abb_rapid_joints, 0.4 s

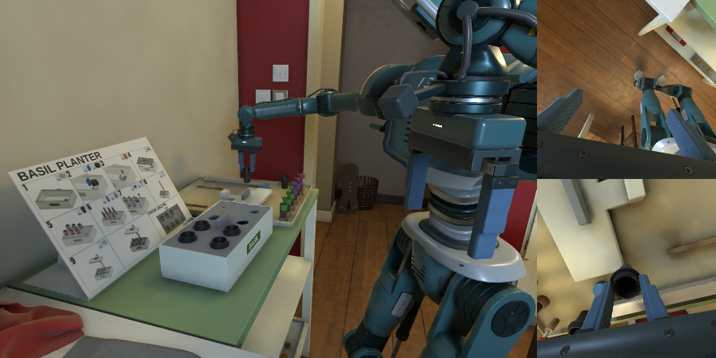R joints 62 77 -68 71 86 -82 -70, 422 -584 106, 1 0 -100, 89 -45 0, 34. L joints 98 91 -70 138 113 -108 51, 253 329 293, 0 -1 -100, 0 -100 1, 110. Torso joints 474. Base. Camera 490 643 447, -12 -95 -30, -99 12 0
T_ROB_R: MoveAbsJ [61.6,77.4,-68.1,71.3,86.3,-82.3,-70.5], vmax, fine, tool0;
T_ROB_R: g_MoveTo 33.7;
T_ROB_L: MoveAbsJ [98.5,91.0,-69.7,138.5,112.7,-108.4,51.3], vmax, fine, tool0;
T_ROB_L: g_MoveTo 110.0;
Set_torso [473.5];
Set_base [0.0,0.0,0.0];

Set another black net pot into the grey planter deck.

T_ROB_R: MoveAbsJ [66.9,74.0,-69.0,84.2,84.0,-87.8,-54.3], vmax, fine, tool0;
T_ROB_R: g_MoveTo 30.8;
